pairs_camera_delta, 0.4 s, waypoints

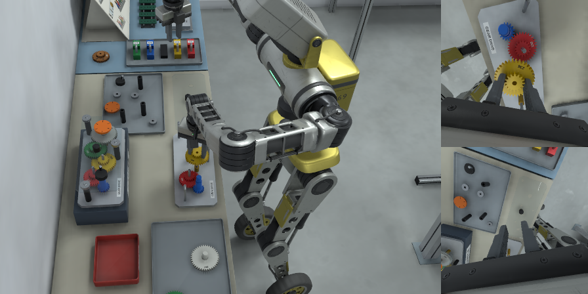R -157 -376 1819, -5 65 75, 81 -42 41, 26. L -74 16 1701, -5 66 75, -94 -28 18, 34. Base. Camera 2261, 5 -65 -76

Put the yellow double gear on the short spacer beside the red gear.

R: position x=+0 y=+0 z=+0 | L: position x=+0 y=+1 z=+2 rotation rx=+0.1 ry=-0.2 rz=-0.1 grip=-34 | base forward=+0 left=+0 turn_left=+0.0
